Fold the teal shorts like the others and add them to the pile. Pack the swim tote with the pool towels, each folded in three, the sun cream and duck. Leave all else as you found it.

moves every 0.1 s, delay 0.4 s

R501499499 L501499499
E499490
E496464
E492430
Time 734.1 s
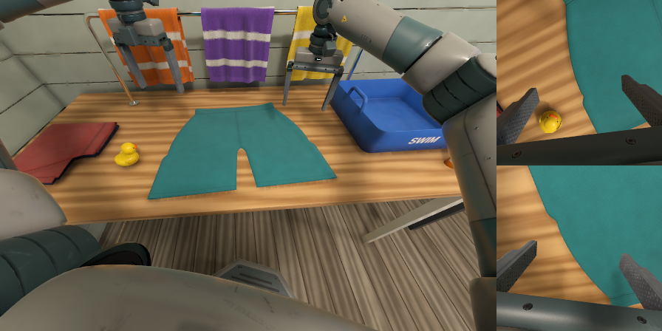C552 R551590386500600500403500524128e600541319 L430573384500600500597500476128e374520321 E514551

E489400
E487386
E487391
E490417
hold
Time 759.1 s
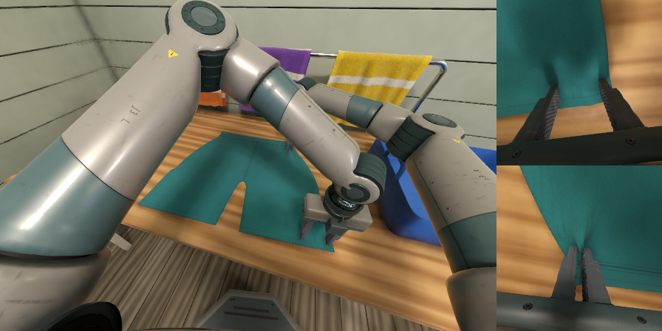C546 R548626399501600507403499523009e601561328 L549626298500600501597500478050e482518330 E505545

L499503499
L499503499500500500490
L499502499500500500490
L499502499500500500497
L499503499
L499503499500500500490
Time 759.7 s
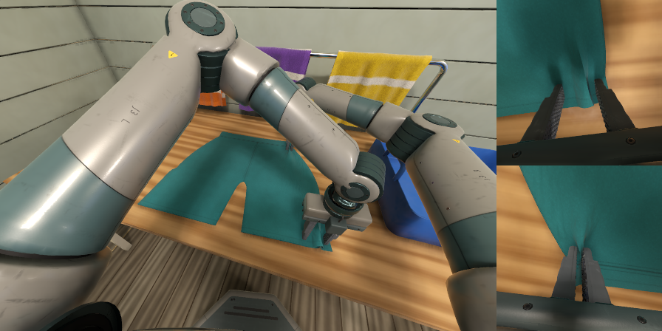C546 R548626399501600507403499523009e601561328 L549626298500600500597500478038e482519331 E505545

hold
L499502499500501500497
hold
L498503499500500500490
L498503499500500500490
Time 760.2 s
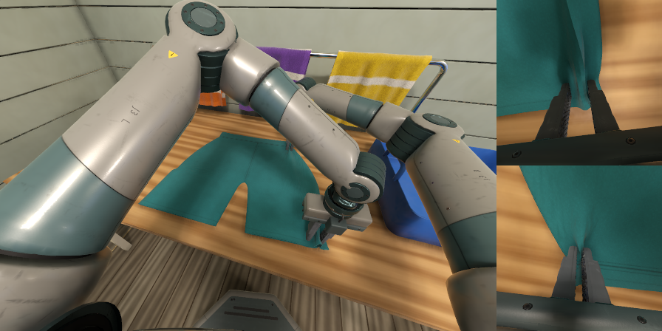C546 R548626399501600507403499523009e601561328 L549626298500600500597500478026e482519331 E505545

L498502499500500500497
hold
L498503499500500500494
L498503499500500500494
hold
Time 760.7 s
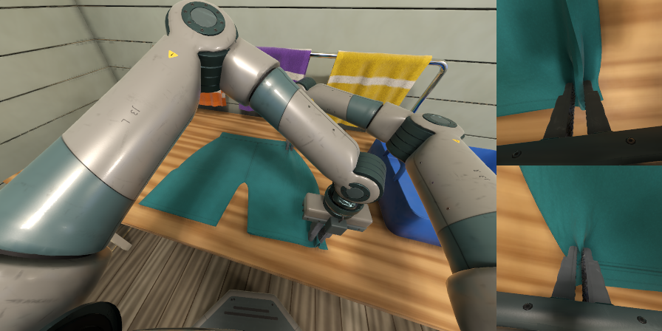C546 R548626399501600507403499523009e601561328 L549626298500600500597500477013e482519331 E505545

hold
hold
hold
L498502499
hold
L498503499
hold
hold
hold
hold
hold
hold
L498502499
hold
L498503499
hold
hold
hold
hold
hold
hold
hold
hold
L498502499
hold
L498503499
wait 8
L498502499
hold
L498503499
hold
hold
hold
hold
hold
hold
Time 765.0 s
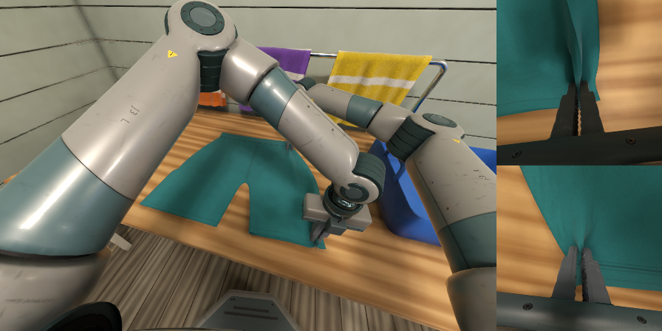C546 R548626399501600507403499523009e601561328 L549626298500600501597500477005e482519331 E505545

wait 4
L498502499
hold
L498503499
hold
hold
R499499499500500499500 L498496499
R498495499501500499500 L496489499499500500500
R497489500502500498500 L494478500499500499500
R495483500502500498500 L492469501498500497500
R494479500502500497500 L491464501
R493479500502500496500 L489464501499500496500
R494480500502500496500 L487465502499500496500
R494481500502500495500 L485465502499501495500
R493482501502500495500 L482465503498500495500e460485503
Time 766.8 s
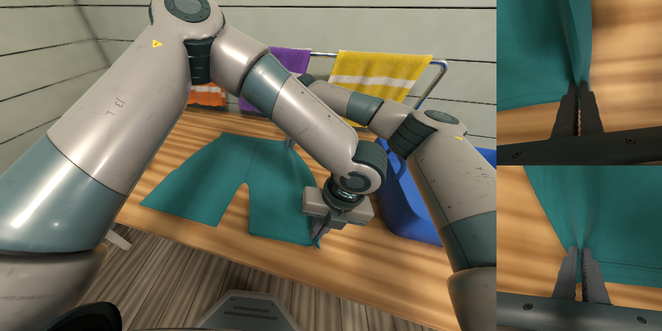C546 R547622399503600509403501523008e600558329 L547617298503600499597497477004e475514331 E505545

R492483501502500495500 L481466503498500495500
R492483501502500495500 L479467504498500495500
R492484501502500496500 L478468504499500495500
R491484501502500495500 L478470504499500494500
R491485501502500495500 L477472504499500494500
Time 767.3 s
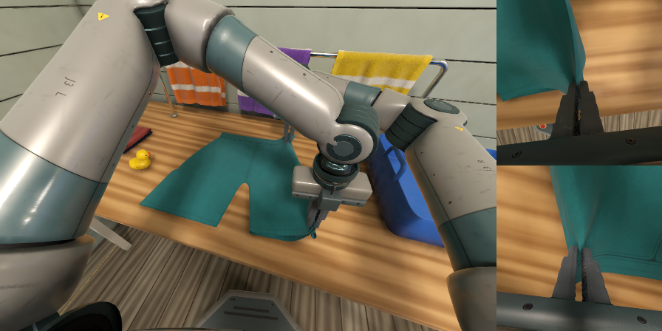C546 R544614399510599512403507523008e596553330 L540603299510600497597490477004e461507331 E505545

R490486501502499495500 L476473505498500494500
R489486501501499495500 L475474505498500494500
R489486501501500494500 L474475506498501494500
R488487501501500494500 L473476505499501494500
R487488502502500494500 L471477506499501494500
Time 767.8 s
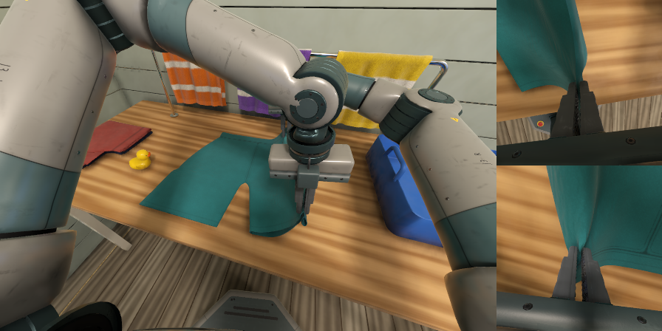C546 R541608400517598514404513523008e590548331 L531590302518598496596481478004e442503331 E505545

R487488502502500494500 L470479506498500494500e450506492
R488489502502500495500 L471481506498500495500e451508492
R488491501501500495500 L474483505498500495500
R491493501501500496500 L478486504499501496500
R493494500501500497500 L484490503
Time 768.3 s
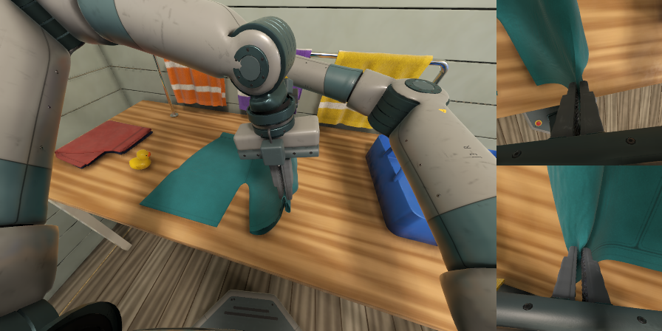C546 R536603401525595516405521523008e582544333 L520580305527596493593472477004e420505330 E505545

R497496500 L490494501500500499500
hold
hold
L501499499500500500500
hold
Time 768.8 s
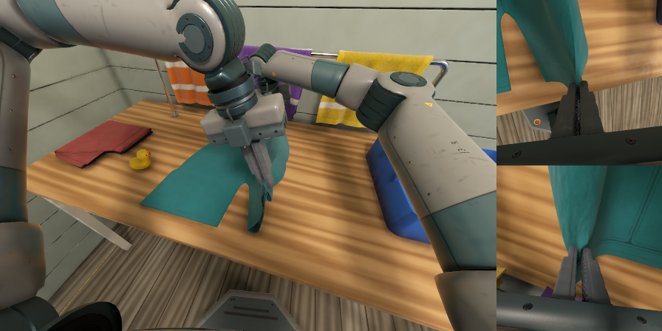C546 R532600402530594517406526523008e576542334 L511575307533594491591466477004e406507326 E505545

hold
hold
L501499498
R501500499 L502499498
hold
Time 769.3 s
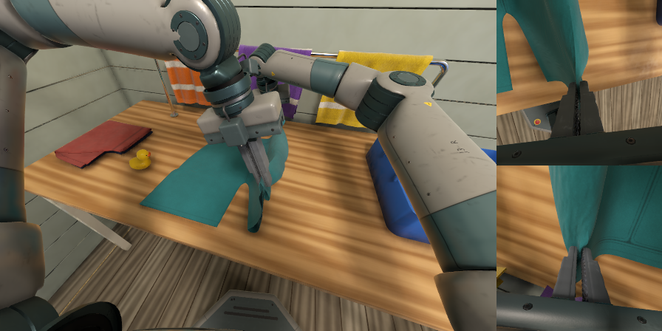C546 R532600402530594517406526523008e575542334 L510575307533594491591466477004e405508326 E505545

hold
R501499499
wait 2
B501504500
B503514500
B505530500
B507545500
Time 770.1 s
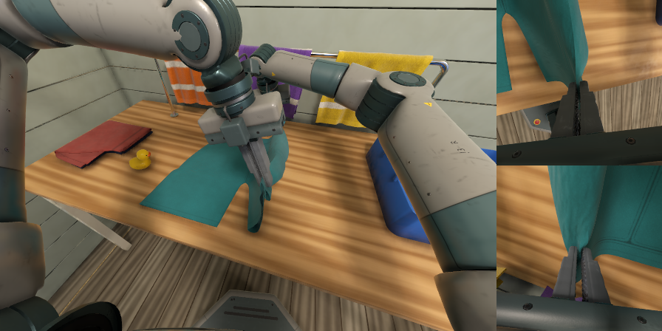C546 R532600402530594517406526523008e575542334 L511575307533594491591466477004e406507326 E505545

B509555500
B510558500
B510557500
B509550500
R503498499500500500500 B507538500
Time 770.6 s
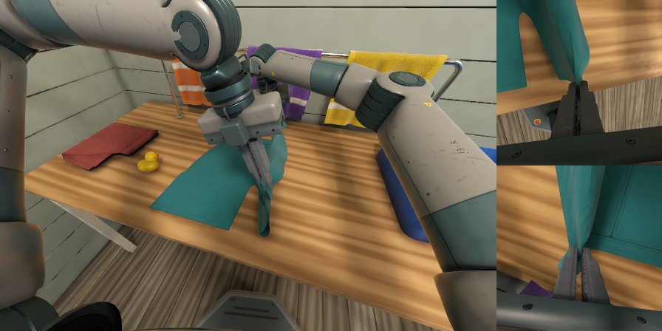C546 R531600402530594517406526523008e574542334 L510575307532594492591466478004e405508327 E505545

B504522501
hold
hold
R503499498
hold
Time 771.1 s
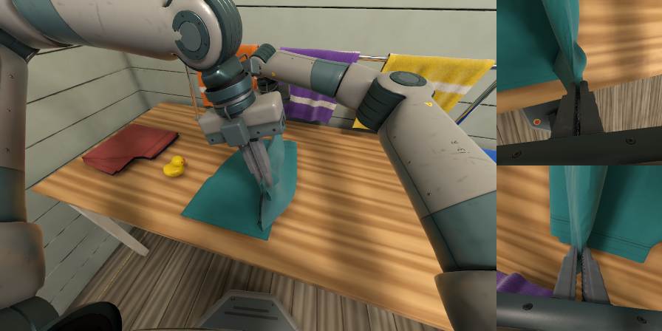C546 R533600402531594517406527523008e577542333 L512575306533594491591466478004e408507326 E505545

hold
hold
hold
hold
hold
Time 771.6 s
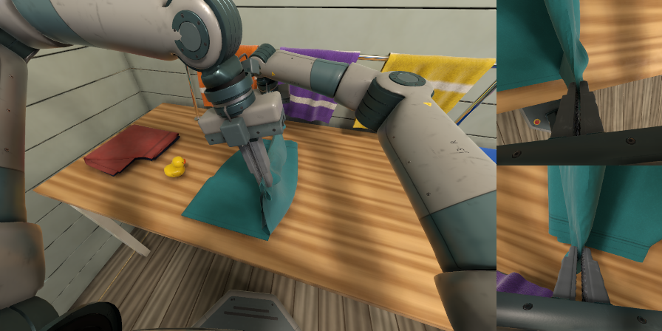C546 R532600402530594517406526523008e575542334 L511575307533594491591466477004e406507326 E505545

hold
hold
hold
hold
hold
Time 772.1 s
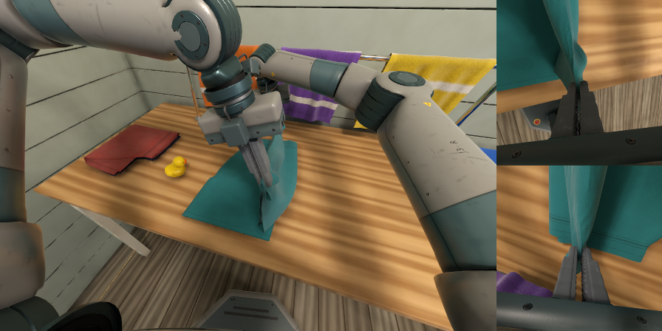C546 R532600402531594517406526523008e575542334 L511575307533594491591466477004e406507326 E505545

hold
hold
hold
hold
hold
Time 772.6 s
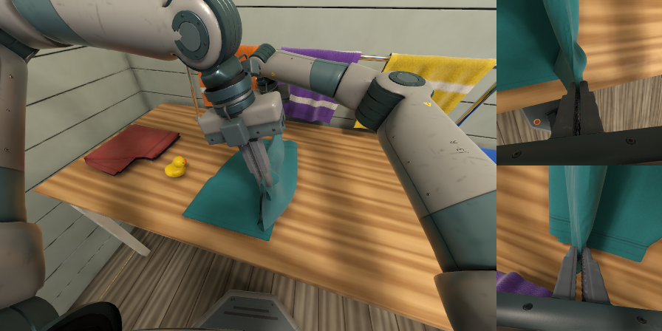C546 R532600402531594517406526523008e575542334 L511575307533594491591466477004e406507326 E505545

hold
hold
hold
hold
hold
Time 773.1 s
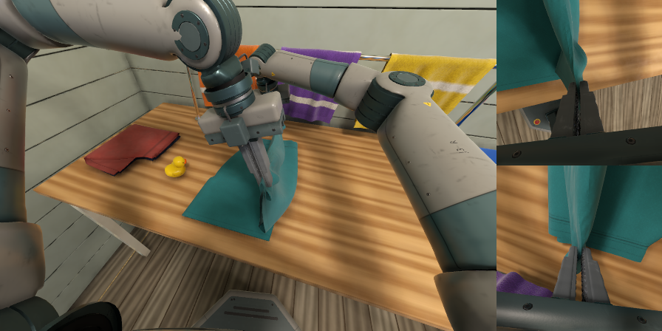C546 R532600402531594517406526523008e575542334 L511575307533594491591466477004e406507326 E505545

hold
hold
hold
hold
hold
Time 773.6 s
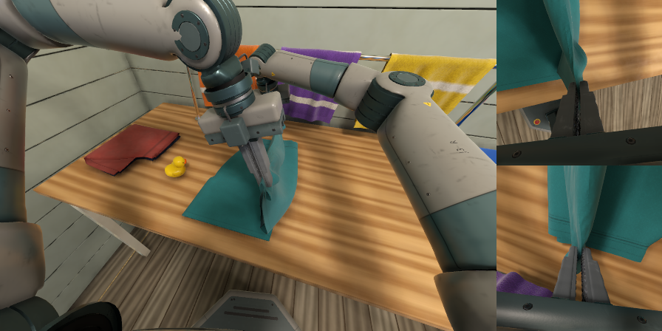C546 R532600402531594517406526523008e575542334 L511575307533594491591466477004e406507326 E505545

hold
hold
L500500499
R499500499500500499500 L495502500500500499500
R496501499 L490505501499500497500
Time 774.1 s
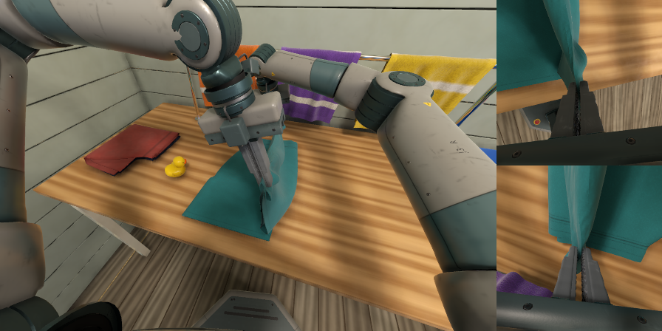C546 R532600402531594517406526523008e575542334 L511575307533594491591466477004e406507326 E505545

R493502500501499497500 L482510503499501495500
R490503501501499496500 L476515504498501493500
R489505501501498495500 L473518505498501492500
R489506501501499495500 L472519505498501492500
R490506500501499495500 L474519505498502492500
R490506500501499495500 L475520505498502492500
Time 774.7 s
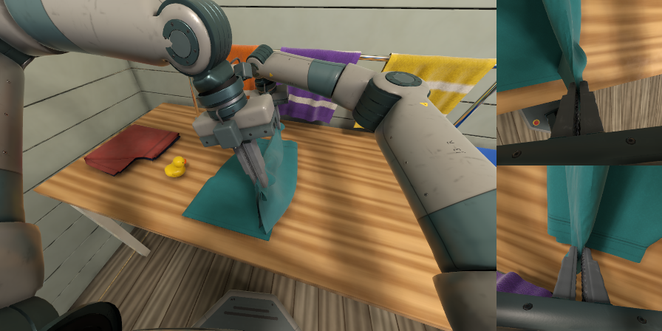C546 R531601403532593518407528523008e572542334 L507577308536593490590463477004e397514326 E505545

R491507500501498496500 L476521504498501492500
R491508501501498496500 L476522504498501492500
R492508501501499496500 L477523504498501493500
R492508501501499495500 L478523504498501493500e465533476
R492509501502499495500 L479524504498501493500
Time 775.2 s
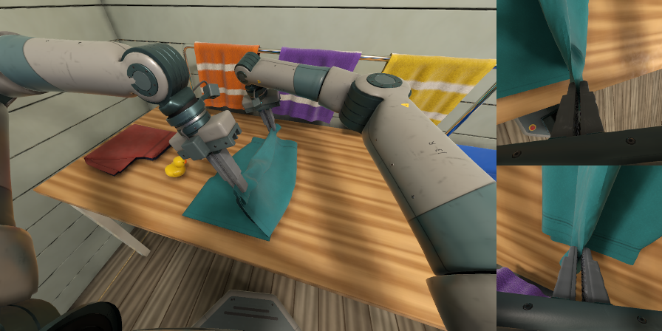C546 R526604403539590519409535522008e564544335 L495586310547587486584451477004e378531320 E505545

R492510501502498496500 L479524504498501492500
R491511500501498496500 L479526504498501492500
R492511501501498496500 L480526504498501493500
R493512501501498496500 L481527503498501493500
R493513500501498496500 L482527503498501493500
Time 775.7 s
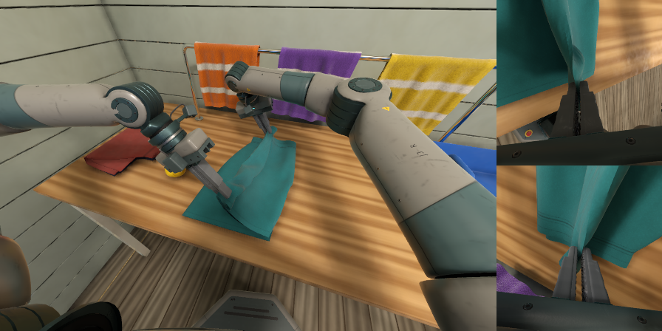C546 R522608404544587522411540520008e558546335 L486596312557581483577441477004e363545310 E505545

R493514500501498496500 L483528503498501493500
R493514500502498495500 L484528503498501493500
R493514501502498495500 L486528502498501493500
R494513500502498496500 L488525501498500494500
R495511500501498497500 L491521501499500495500
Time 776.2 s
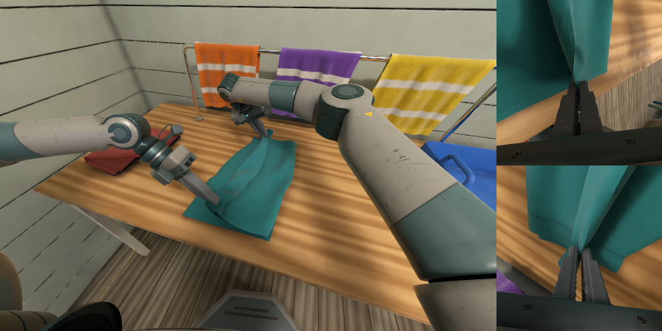C546 R519613405549584524413545518008e551550335 L477608314565573479569431478004e353557298 E505545

R498508499501498497500 L494515501499500496500
R499505499 L497509500
hold
L500500499
hold
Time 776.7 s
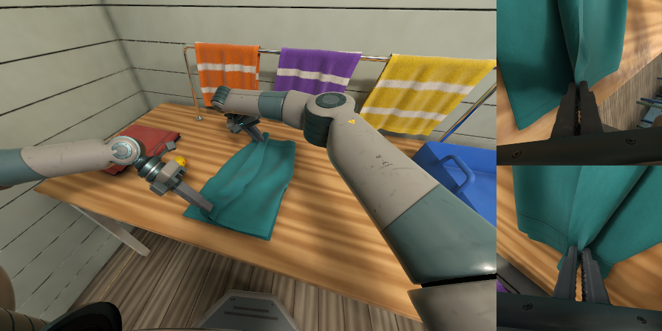C546 R516619406553580527415551517008e546553335 L472619316572566477562424480004e349565291 E505545

hold
hold
R504497498500500500516 L503496498500500500518
R507495497500500500532 L506493497500500500535
R509493497 L508490497e503496506
R509493497 L508490497e504494507
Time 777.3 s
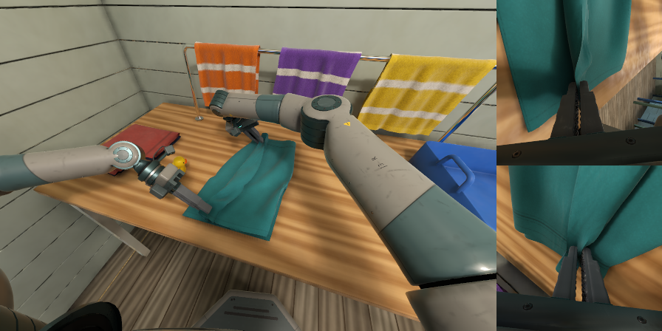C546 R515621406554579528416552516008e545554335 L471621316573564476561423480004e349565290 E505545

L506493497
R503497498 L502496498
R497495497 L495495501
R492491496 L487492503
R488487496 L482489505
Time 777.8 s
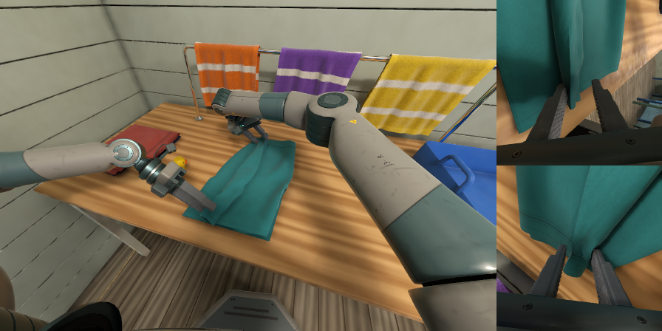C546 R518619405554579528416552516040e549552335 L473618315573564476561424480039e350563292 E505545

R487486496 L480488504
R487486496 L480488505
R486486495 L480488506
R487486495 L480488505
R487485495500501502500 L481487505500500501500
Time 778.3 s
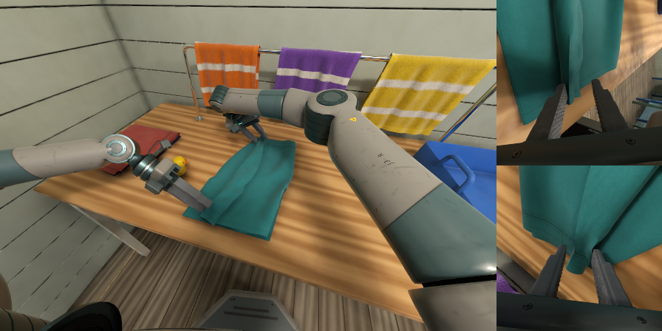C546 R515615404554579528416552516040e546551335 L468615317573564476561423480039e347562288 E505545

R489482494499501507500 L487481506502500506500
R492478494498502513500 L495475508504500512500
R496474494497503517500 L501469509505500517500
R497473493496503519500 L503467509506500519500
R496473492496503519500 L502466509506500519500e518470531
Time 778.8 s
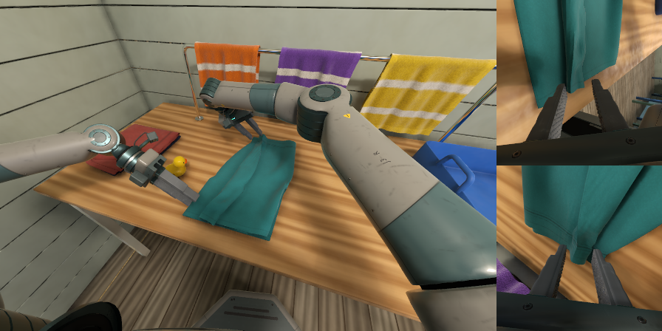C546 R509610403553581527415550516040e542547334 L459609319572565477562424480039e345560282 E505545

R495473493496503518500 L501468508506500518500
R496480494498502512500 L501477506504500513500
L501488503
R500497498500500502500
hold
